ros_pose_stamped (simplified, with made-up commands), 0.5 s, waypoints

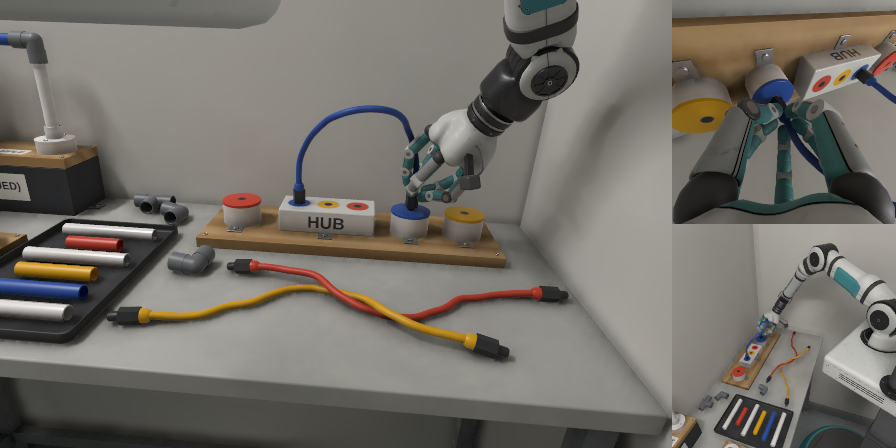R 708 4 103, 19 58 -79, 42 68 60, 18, tips 0 -16 147, 15 -5 146, 10 14 147, -10 14 147, -15 -5 147. Base. Camera 42 -190 321, 82 42 -39, 47 -88 4
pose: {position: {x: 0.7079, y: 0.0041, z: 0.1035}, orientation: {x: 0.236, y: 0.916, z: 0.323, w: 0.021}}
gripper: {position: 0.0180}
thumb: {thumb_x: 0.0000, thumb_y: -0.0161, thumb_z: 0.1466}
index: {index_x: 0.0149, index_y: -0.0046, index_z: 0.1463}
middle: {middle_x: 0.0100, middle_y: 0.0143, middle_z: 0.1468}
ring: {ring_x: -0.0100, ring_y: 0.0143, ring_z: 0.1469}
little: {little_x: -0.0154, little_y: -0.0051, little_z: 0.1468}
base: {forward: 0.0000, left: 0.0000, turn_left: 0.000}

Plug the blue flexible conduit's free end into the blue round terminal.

pose: {position: {x: 0.7047, y: 0.0043, z: 0.0943}, orientation: {x: 0.227, y: 0.962, z: 0.150, w: 0.027}}
gripper: {position: 0.0023}
thumb: {thumb_x: 0.0000, thumb_y: -0.0162, thumb_z: 0.1466}
index: {index_x: 0.0148, index_y: -0.0051, index_z: 0.1460}
middle: {middle_x: -0.0081, middle_y: 0.0082, middle_z: 0.1398}
ring: {ring_x: 0.0100, ring_y: 0.0092, ring_z: 0.1378}
little: {little_x: -0.0151, little_y: -0.0054, little_z: 0.1462}
